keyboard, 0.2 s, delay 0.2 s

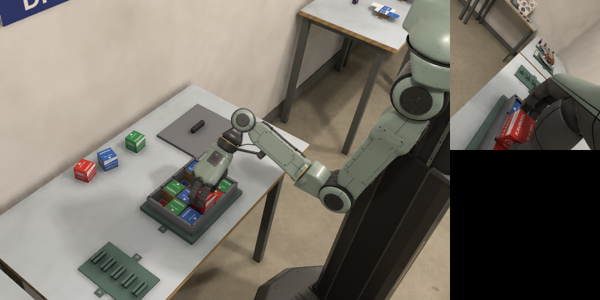R 37 1097 950, -19 98 -3, -57 -14 -81, 45, tips 20 23 148, 31 87 150, 8 87 150, -13 51 68. Base. Camera 1189, 6 69 73, 100 -9 0

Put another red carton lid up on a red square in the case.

> a3 f5 s2 i3 l1 x15
